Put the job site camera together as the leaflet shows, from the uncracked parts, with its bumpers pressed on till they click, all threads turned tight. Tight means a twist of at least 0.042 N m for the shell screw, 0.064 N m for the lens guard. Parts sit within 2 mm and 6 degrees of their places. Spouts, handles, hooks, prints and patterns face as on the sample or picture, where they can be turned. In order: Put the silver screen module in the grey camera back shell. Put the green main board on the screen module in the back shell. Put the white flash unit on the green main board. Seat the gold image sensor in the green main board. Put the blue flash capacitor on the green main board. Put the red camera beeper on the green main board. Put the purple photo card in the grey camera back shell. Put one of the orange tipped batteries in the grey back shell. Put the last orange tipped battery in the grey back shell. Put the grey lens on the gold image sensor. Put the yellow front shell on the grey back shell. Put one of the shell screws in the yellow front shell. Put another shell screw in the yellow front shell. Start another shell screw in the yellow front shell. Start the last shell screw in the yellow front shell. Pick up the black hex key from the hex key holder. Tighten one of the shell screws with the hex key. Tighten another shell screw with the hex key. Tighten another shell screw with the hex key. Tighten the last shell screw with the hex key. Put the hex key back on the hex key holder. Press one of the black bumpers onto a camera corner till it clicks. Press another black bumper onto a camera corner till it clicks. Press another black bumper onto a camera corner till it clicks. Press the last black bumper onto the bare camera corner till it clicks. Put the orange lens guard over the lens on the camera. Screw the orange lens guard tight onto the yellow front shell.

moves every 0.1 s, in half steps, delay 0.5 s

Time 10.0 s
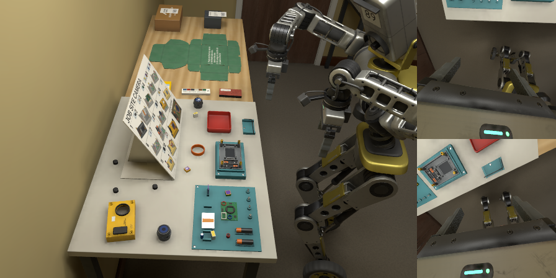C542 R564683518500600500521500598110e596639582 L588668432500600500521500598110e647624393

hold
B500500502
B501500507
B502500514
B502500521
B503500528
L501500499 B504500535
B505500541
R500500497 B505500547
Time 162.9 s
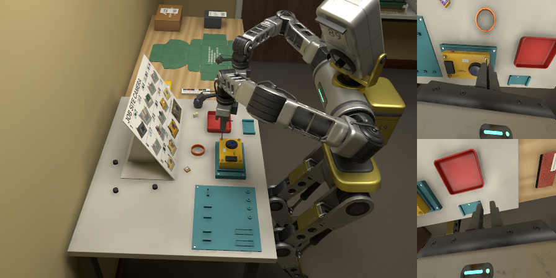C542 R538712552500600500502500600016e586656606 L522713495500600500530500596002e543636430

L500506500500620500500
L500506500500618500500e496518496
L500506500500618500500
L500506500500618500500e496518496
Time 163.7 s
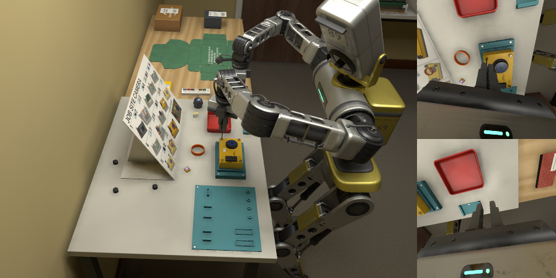C542 R538712552500600500502500600016e586656606 L522713495500600500588500452002e540645427

L500504500500620500500e497514500
L500500500500604500500
L499492499500520500500
L499486499500430500500e503484500
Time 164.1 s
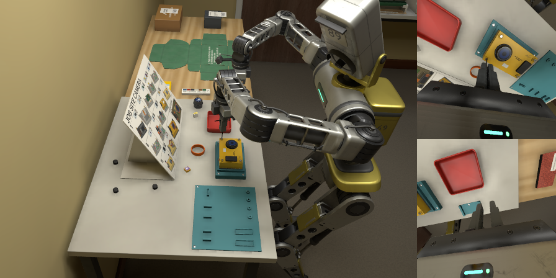C542 R538711552500600500502500600016e586656606 L522713495500600500519500402002e540648426

L500488500500390500500e504476504
L501496501499382499500e504480504
L501500499499382499500
L500500500500382500500e503486503
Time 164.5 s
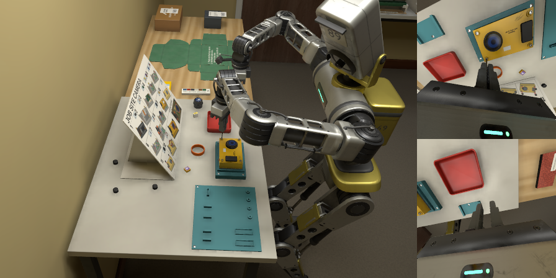C542 R538712552500600500502500600016e586656606 L522713496500600500439500420002e539651426

L500500500500382500500
L500498500500380500500e504482504
L500500500500380500500
L503500500500382500500e506480506
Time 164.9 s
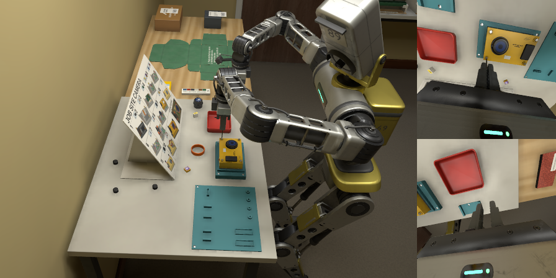C542 R538712552500600500502500600016e586656606 L522711495500600500503500400002e540647426

L501500499500382500500
L500500500501382499500e506480506
L500500500501380499500
L501500501500380500500e507478510
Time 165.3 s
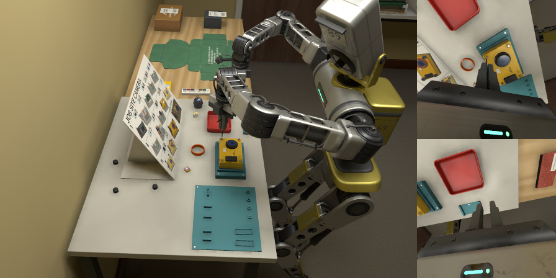C542 R538712552500600500502500600016e586656606 L522711495500600500580500439002e541644427

L501500501500382500500
L499500501500382500500e510476513
L500500500501382499500
L500498500500382500500e512474514
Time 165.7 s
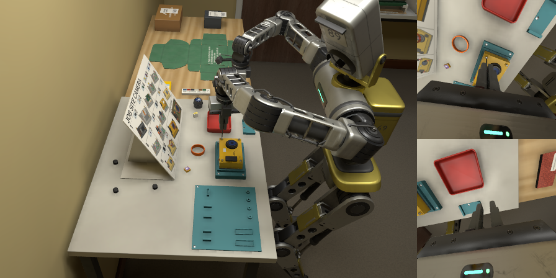C542 R538712552500600500502500600016e586656606 L522711495500600500597500524002e542640428

L500500500500382500500
L499500501500380500500e514474517
L500502500501380499500
L500504500501382499500e516474521
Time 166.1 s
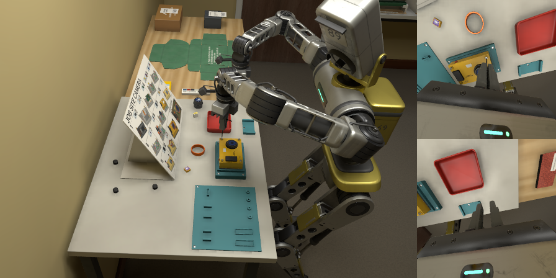C542 R538712552500600500502500600016e586656606 L522712495500600500542500591002e544635430

L500504500500382500500
L499502501500390500500
L499502501500430500500
hold
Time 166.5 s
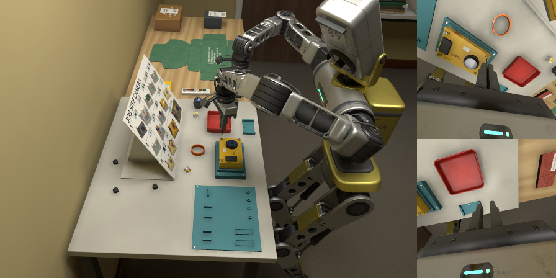C542 R538712552500600500502500600016e586656606 L522711495500600500456500590002e546630433

hold
hold
hold
L500502500500500497500
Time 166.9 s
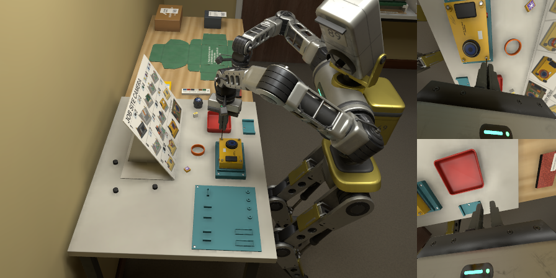C542 R538711552500600500502500600016e586656606 L522712496500600500406500533002e550625437

L500508500
L500512500
L501510499500506500500
L501510499500510500500
L501510499500508500500
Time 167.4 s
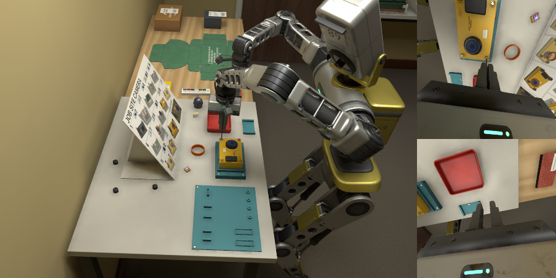C542 R538712552500600500502500600016e586656606 L522712496500600500401500513002e550624438

hold
hold
L500502500499498499500e503496506
L500496500499496499500
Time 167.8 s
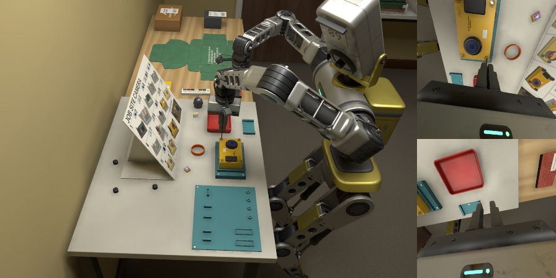C542 R538711552500600500502500600016e586656606 L522713496501600500401501515002e549625438

L500496500500496500500
hold
L500506500
L500512500
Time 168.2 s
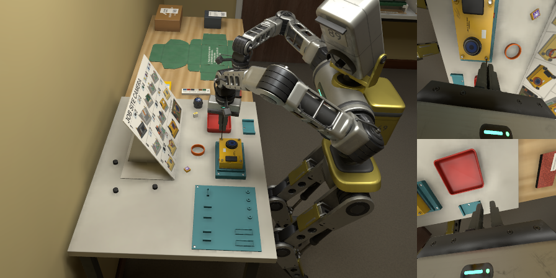C542 R538712552500600500502500600016e586656606 L522713496500600500402500518002e549625437

L500510500499506499500
L500510500499510499500
L500510500500508500500
hold
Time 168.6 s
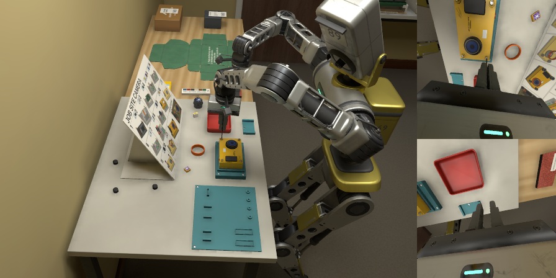C542 R538712552500600500502500600016e586656606 L522712496501600500401501515002e550624438

hold
L500502500499498499500
L500496500500494497500
hold
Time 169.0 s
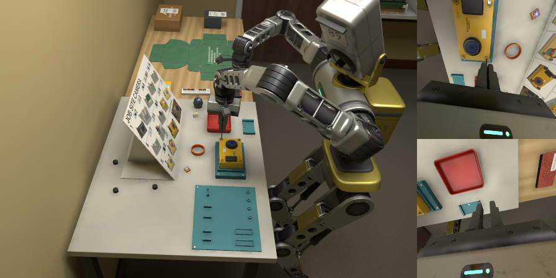C542 R538711552500600500502500600016e586656606 L522713496501600500402501519002e549625438

L500498500500498500500
L500506500
L500512500500502500500
L500510500500506500500
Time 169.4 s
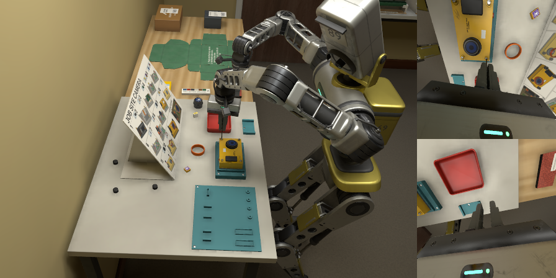C542 R538712552500600500502500600016e586656606 L522713496501600499402501519002e549625438

L500506500500510500500
L500506500500508500500
hold
hold
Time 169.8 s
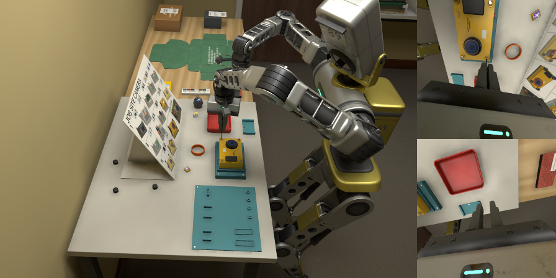C542 R538711552500600500502500600016e586656606 L522713496502600499402502517002e549625438

L500506500501550501500e496506493
L501506499501598504500
L501506499503614503500
L500506500500616500500e484528479
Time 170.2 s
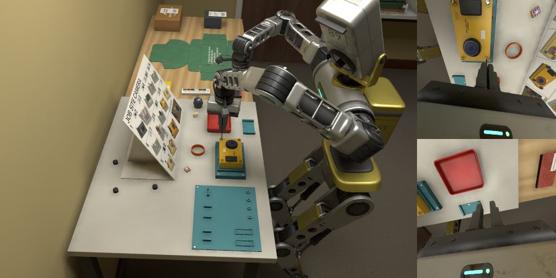C542 R538711552500600500502500600016e586656606 L522714496502600499403502522002e549626438

L500506500500618500500
L500506500500618500500e487526485
L500506500500618500500
L500506500500618500500e488526486
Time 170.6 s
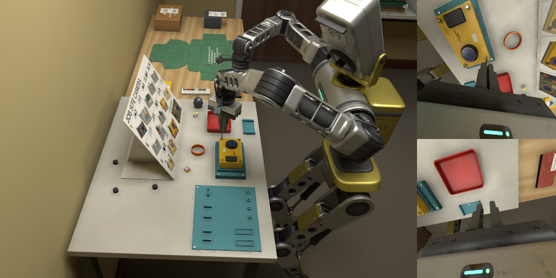C542 R538711552500600500502500600016e586656606 L522714496500600500423500563002e548627436

L500506500501618499500
L500506500500618500500e491524489
L500506500500618500500
L500506500500618500500e491524492
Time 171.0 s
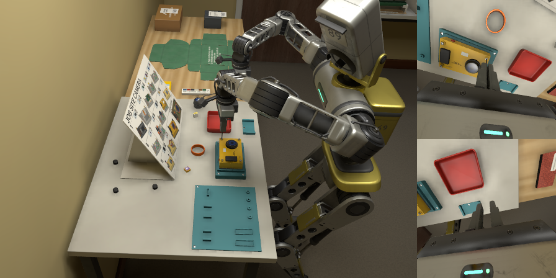C542 R538711552500600500502500600016e586656606 L522714495500600500499500600002e545633432

L499506499500616500500
L500506500500618500500e494520494
L500506500500618500500
L500506500500618500500e494522494
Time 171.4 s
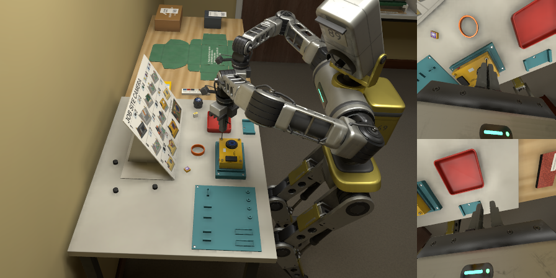C542 R538712552500600500502500600016e586656606 L522714495500600500576500565002e542638429

L500506500500618500500
L500506500500618500500e496516499
L500506500499618499500
L500506500500616500500
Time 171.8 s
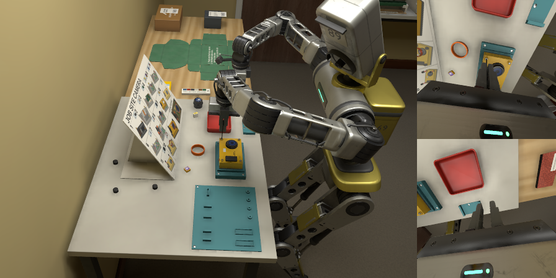C542 R538712552500600500502500600016e586656606 L522714495500600500599500483002e541642427

L500506500500616500500e497514497
L500506500500618500500
L500504500500618500500
L500500500500602500500e499508499
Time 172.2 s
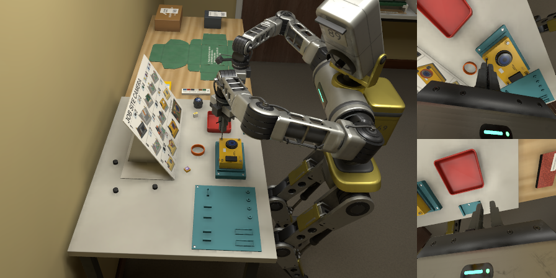C542 R538711552500600500502500600016e586656606 L522714495500600500550500414002e540646426

L499492499500520500500
L500486497500432500500
L501488499500390500500e503482503
L500496500499382499500e504480504
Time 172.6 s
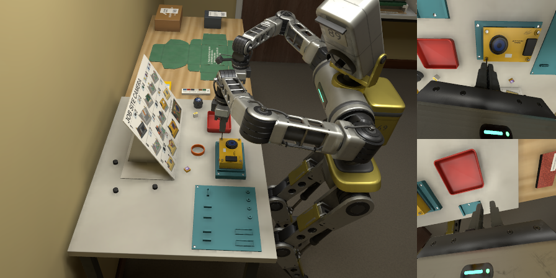C542 R538711552500600500502500600016e586656606 L522714496500600500467500406002e539649426

L500498500499382499500
L500500500500382500500e504482504
L500500500500380500500
L500500500500380500500
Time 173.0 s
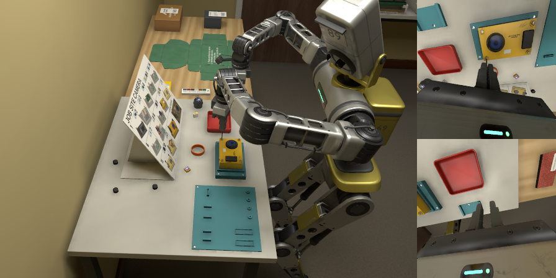C542 R538712552500600500502500600016e586656606 L522712495500600500472500404002e539649425

L501500501500382500500e504482504
L500500500500382500500
L500498500500382500500e507478507
L501500499500380500500
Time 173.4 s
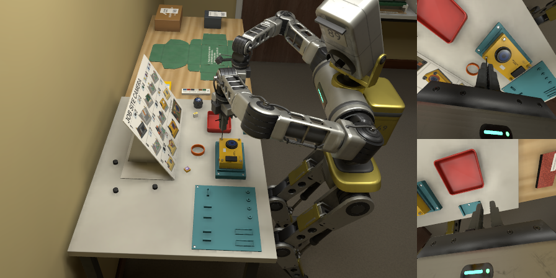C542 R538712552500600500502500600016e586656606 L522712495500600500557500418002e540645426

L501500501500380500500e507478507
L501500501501382499500
L500500500501382499500e510474510
L500500500500382500500
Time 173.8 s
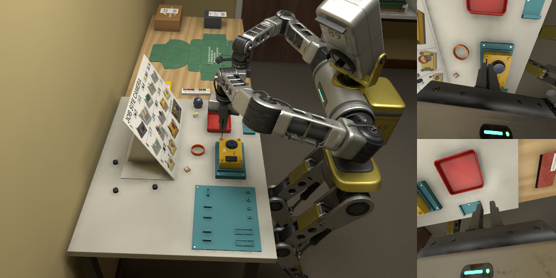C542 R538712552500600500502500600016e586656606 L522712495500600500600500493002e541642427

L499500501500382500500
L500500500501382499500e512476514
L500500500500380500500
L501500501500380500500
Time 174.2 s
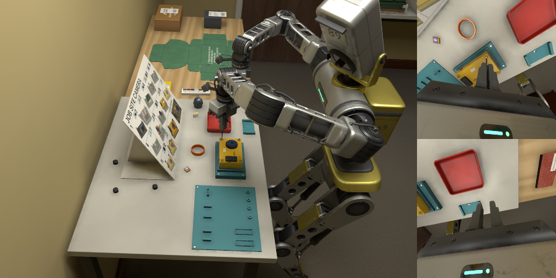C542 R538712552500600500502500600016e586656606 L523712495500600500568500573002e543637429

L500502500500382500500e514476520
L499504499501382499500
L499504501501382499500e517474525
L500504500500390500500
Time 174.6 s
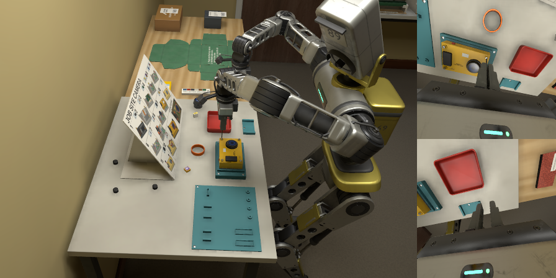C542 R538712552500600500502500600016e586656606 L522712495500600500485500599002e545632431

L500500500500430500500
L500500500
L500500500500496500500
L500500500
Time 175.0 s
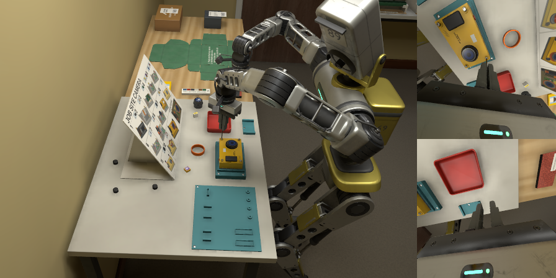C542 R538712552500600500502500600016e586656606 L522712495500600500414500550002e548626435

hold
L500502500
L500508500
L500514500500502500500
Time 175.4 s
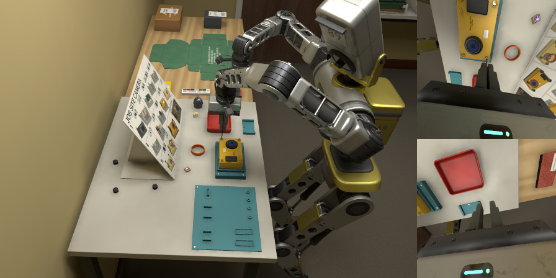C542 R538712552500600500502500600016e586656606 L522712495500600500401500510002e551623438

L500510500500506500500
L500508500500510500500
L500506500500508500500
hold
hold
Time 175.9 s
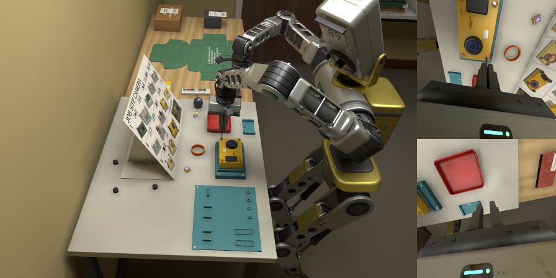C542 R538712552500600500502500600016e586656606 L522713495500600500401500510002e551623439

L500506500500550500500
L500506500500598500500e483524483
L500506500500616500500
L500506500500618500500e483528480
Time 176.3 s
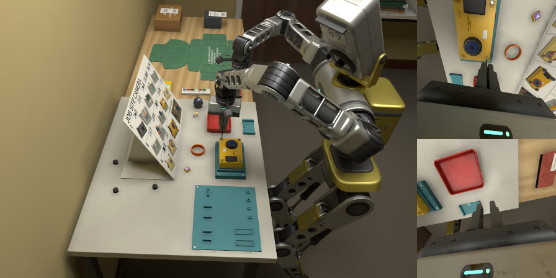C542 R538712552500600500502500600016e586656606 L522714495500600500401500515002e550624438

L500506500500618500500
L500506500500618500500e486528483
L500506500500618500500
L500506500500618500500e487528485
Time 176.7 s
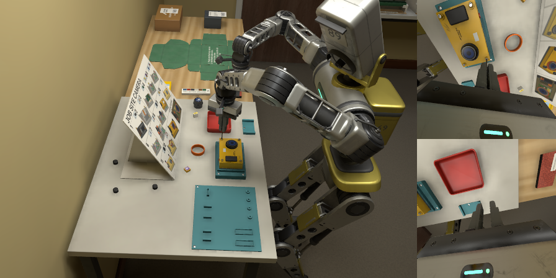C542 R538712552500600500502500600016e586656606 L522714495500600500418500558002e548626437

L499506499501618499500
L499506499501618499500e489526489
L500506500500618500500
L500506500500618500500e491524492
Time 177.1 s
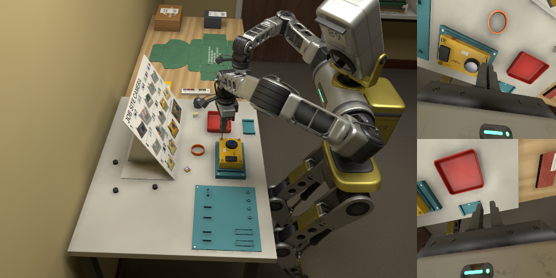C542 R538712552500600500502500600016e586656606 L523714495499600500492500600002e545632433

L500506500500618500500
L500506500500618500500e493522493
L500506500500618500500
L500506500500618500500e494520494
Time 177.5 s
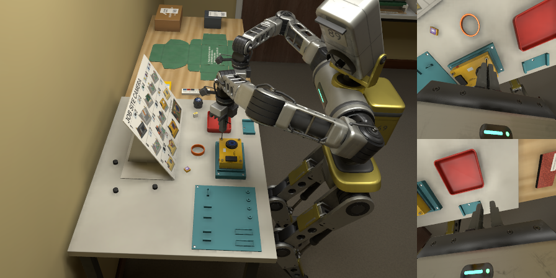C542 R538711552500600500502500600016e586656606 L522714495500600500572500570002e543637429

L500506500500618500500
L500506500500618500500e496518496
L500506500501618499500
L500506500500618500500e496518496
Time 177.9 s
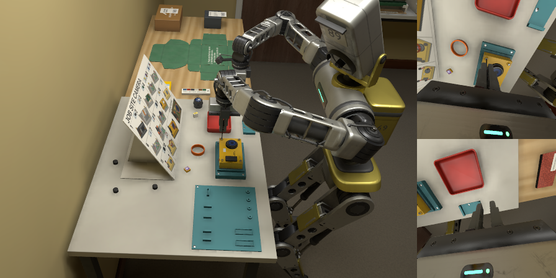C542 R538711552500600500502500600016e586656606 L522714495500600500599500490002e541642428

L500506500500618500500
L500506500499614499500e497514500
L500506500499594499500
L501506499500574500500
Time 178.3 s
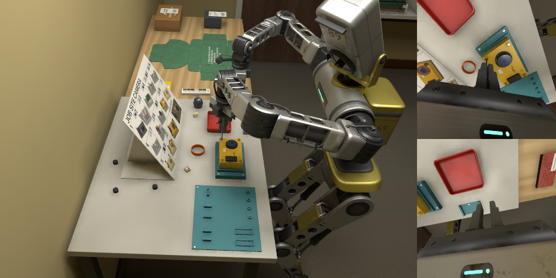C542 R538712552500600500502500600016e586656606 L522714495499600500556500417002e540645427

L501506499500564500500
L501506499500558500500
L499506499500538500500
Le500498503
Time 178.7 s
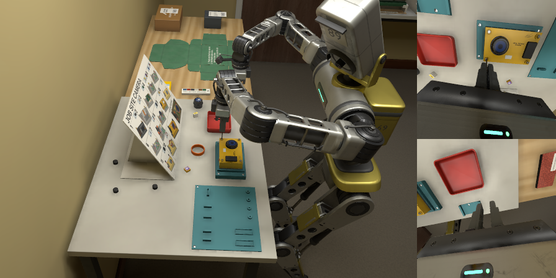C542 R538711552500600500502500600016e586656606 L522714496500600500484500401002e539648426

hold
hold
L499504499500488500500
L499500499500476500500
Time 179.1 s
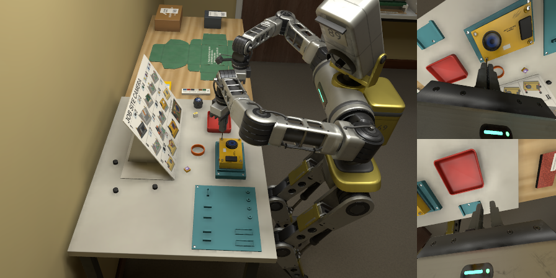C542 R538712552500600500502500600016e586656606 L522714496500600500437500422002e539651426

L500492497500480500500
L500482497499486501500
L504476490499462501500
L510476484500430500500e507472482
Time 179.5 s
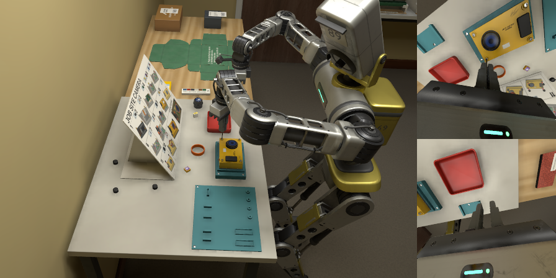C542 R538712552500600500502500600016e586656606 L522714496500600500436500423002e539650426

L512482479501406499500e507472479
L514488477500394500500e507476479
L514494477499390499500e508478477
L514496477499390499500e508478480
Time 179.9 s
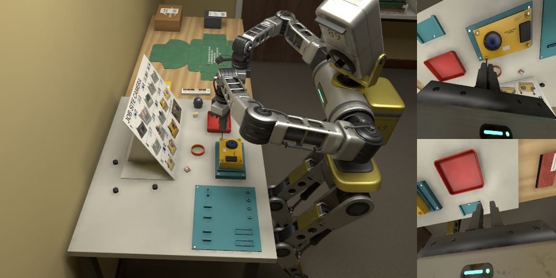C542 R538712552500600500502500600016e586656606 L522711495500600500449500414002e539649425

L512496479500390500500e510478479
L512496479500390500500e511474483
L512496479501388499500e511476483
L511496480501388499500e511476483
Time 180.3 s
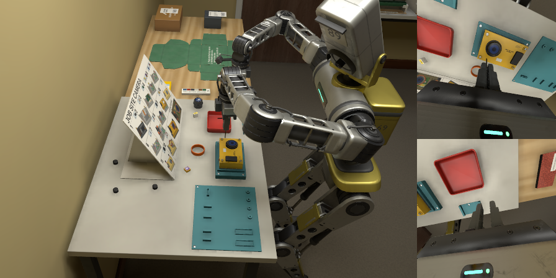C542 R538711552500600500502500600016e586656606 L525708490500600500519500402002e541644421

L511498480499390499500e513476487
L511498480499390499500e514474488
L511498480500388500500e514474488
L512498479500388500500e515472487
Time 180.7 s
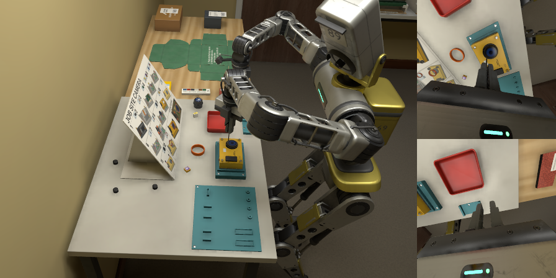C542 R538712552500600500502500600016e586656606 L528707486500600500585500448002e543638417

L512500479500390500500e517470488
L511500480500390500500e518470490
L511500480501390499500e520470494
L512500479501390499500e523468494
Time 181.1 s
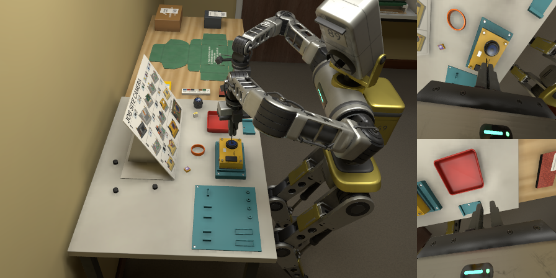C542 R538712552500600500502500600016e586656606 L530706481500600500596500528002e546633414

L514500477500388500500e523468497
L514502477499388499500e523468497
L512504476499390499500e524468501
L512506476500392500500e525466502
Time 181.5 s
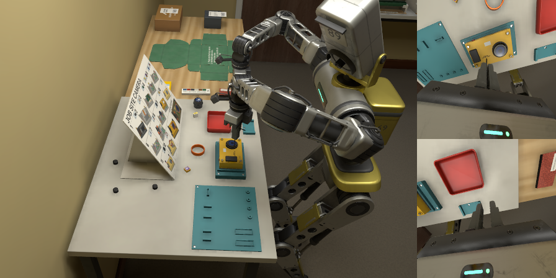C542 R538712552500600500502500600016e586656606 L533706477500600500544500590002e549626411

L514512477500406500500e515482496
L511518480500424500500e504498490
L505514489500456500500
hold
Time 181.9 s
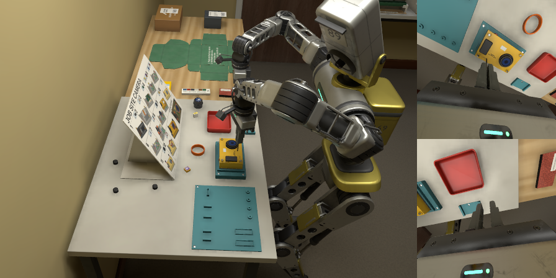C542 R538712552500600500502500600016e586656606 L536707471500600500462500593002e554619410

hold
L501506499500500497500
L501512499499500496500
L500512500
